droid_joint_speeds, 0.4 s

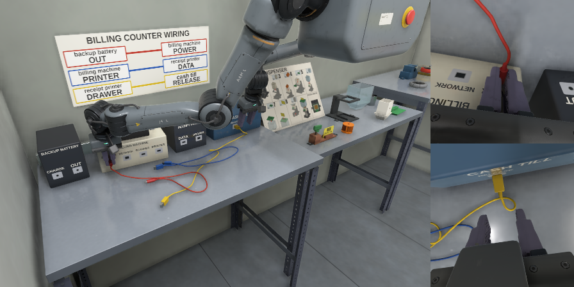R joints 58 4 -92 88 -80 -49 170, 395 50 90, 30 1 -95, 0 -100 -1, 40. L joints 21 12 59 69 -27 -82 -40, 448 617 58, 29 -4 -96, 12 99 0, 11. Torso joints 587. Base. Camera -463 738 560, 75 -47 -46, -53 -85 -1

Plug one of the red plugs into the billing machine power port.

[-0.01, 0.00, 0.00, 0.01, -0.01, -0.01, 0.02, 0.58, 0.04, 0.04, -0.02, -0.09, 0.00, 0.02, -0.02, 1.00, 0.000, 0.000, 0.000, 0.000]
